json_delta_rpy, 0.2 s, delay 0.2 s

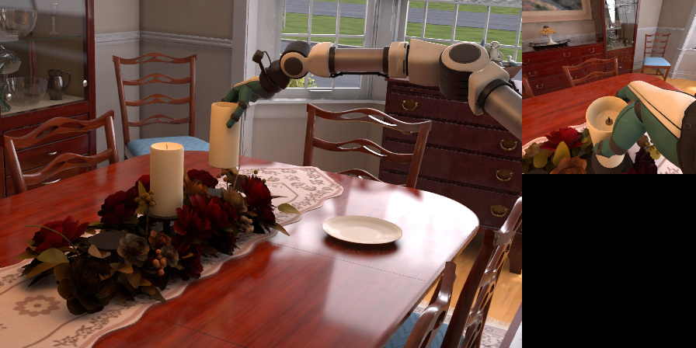R 1136 -245 1038, 36 45 -82, 78 -63 0, 67, tips 15 8 124, 21 88 125, 4 90 125, -13 86 122. Camera 223 1232 1406, 46 -84 -28, -87 -49 5

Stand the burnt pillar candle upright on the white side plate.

{"arm": {"position": {"x": -43.4, "y": -16.6, "z": -2.9}, "grip": 0.54, "thumb": {"thumb_x": -1.2, "thumb_y": -0.3, "thumb_z": 0.7}}}
